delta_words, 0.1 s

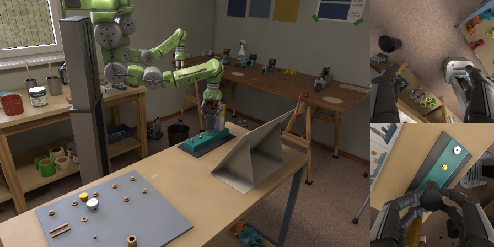R 151 586 1307, -1 100 0, -99 -1 17, 29, tips 18 -23 146, 18 22 146, -18 22 146, -18 -22 145. L -28 518 1904, 0 100 0, 4 0 -100, 126, tips 18 74 147, 18 -74 147, -18 -74 147, -18 74 147. Base. Camera 751, 1 44 90, 100 -2 0

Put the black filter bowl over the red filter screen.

R down 18 tipaway 0 close 15t500513496i501481493m501481493r501518494 L right 0 B500500500
